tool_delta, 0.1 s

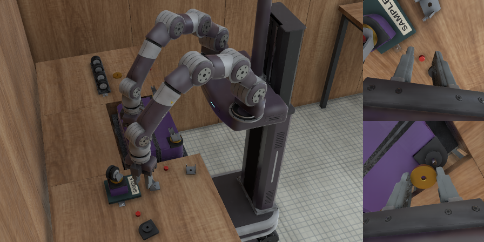R -197 1186 1283, -1 100 0, -23 0 -97, 45. L -145 1165 1015, 0 100 1, 91 1 -42, 34. Base. Camera 1273, -1 66 75, 100 1 0

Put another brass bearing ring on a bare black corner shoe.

R500500500500500500490 L455505523500499484500 B500500500
